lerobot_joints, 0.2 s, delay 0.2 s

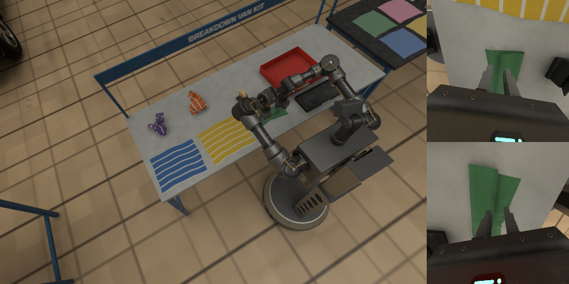R joints 109 5 -110 97 -70 17 71, 501 -45 55, 0 0 -100, -94 -35 0, 26. L joints 116 12 -116 107 -64 16 89, 496 100 71, 4 0 -100, 100 -8 4, 24. Torso joints 604. Base. Camera -134 696 1407, 43 -15 -89, -48 -87 -9
{"right_j1.pos": 109.4, "right_j2.pos": 4.9, "right_j3.pos": -109.9, "right_j4.pos": 96.9, "right_j5.pos": -69.7, "right_j6.pos": 17.3, "right_j7.pos": 71.1, "right_grip.pos": 23, "left_j1.pos": 115.9, "left_j2.pos": 12.3, "left_j3.pos": -115.8, "left_j4.pos": 107.5, "left_j5.pos": -63.8, "left_j6.pos": 15.9, "left_j7.pos": 89.2, "left_grip.pos": 22, "t1.pos": 603.8, "forward.pos": 0.0, "left.pos": 0.0, "turn_left.pos": 0.0}

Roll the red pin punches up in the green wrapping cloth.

{"right_j1.pos": 107.1, "right_j2.pos": 6.6, "right_j3.pos": -107.8, "right_j4.pos": 99.5, "right_j5.pos": -71.7, "right_j6.pos": 14.3, "right_j7.pos": 88.5, "right_grip.pos": 23, "left_j1.pos": 113.1, "left_j2.pos": 9.9, "left_j3.pos": -115.9, "left_j4.pos": 104.6, "left_j5.pos": -63.3, "left_j6.pos": 16.6, "left_j7.pos": 88.4, "left_grip.pos": 22, "t1.pos": 603.9, "forward.pos": 0.0, "left.pos": 0.0, "turn_left.pos": 0.0}
